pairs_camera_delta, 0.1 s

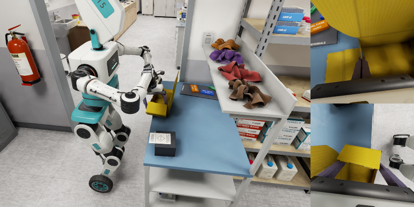R 9 23 1221, 18 78 60, -96 -1 30, 127. L 77 -47 1406, 48 78 40, -25 56 -79, 2. Base. Camera 1621, 2 -81 -58

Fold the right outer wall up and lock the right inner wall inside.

R: position x=+0 y=+5 z=+2 rotation rx=+0.1 ry=-0.8 rz=+0.9 grip=+1 | L: position x=+0 y=+2 z=+0 grip=+14 | base forward=+0 left=+0 turn_left=+0.0
